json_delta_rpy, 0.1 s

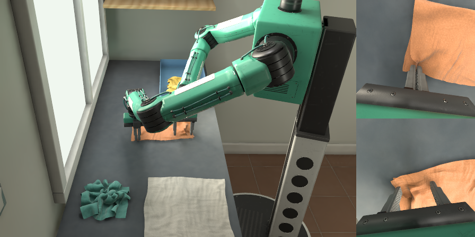R 415 -20 794, 1 0 -100, 92 39 1, 65. L 599 84 794, -2 0 -100, -92 -40 1, 3. Base. Camera 74 1309 1782, 22 -80 -55, -96 -29 3

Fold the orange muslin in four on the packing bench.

{"left": {"position": {"x": -0.4, "y": -0.3, "z": 0.0}, "grip": 0.04}}
